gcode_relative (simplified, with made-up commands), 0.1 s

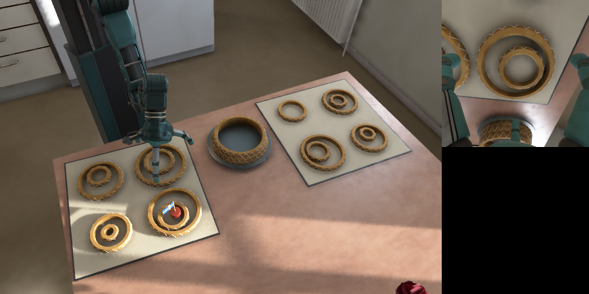R 447 -127 58, 0 1 -100, -69 72 1, 148, tips 0 -101 142, 87 50 141, -88 51 141. Base. Camera 1080 -464 948, -46 43 -78, 68 73 0

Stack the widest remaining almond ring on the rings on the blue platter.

G91 G1 X-0.9 Y-2.0 Z-1.8
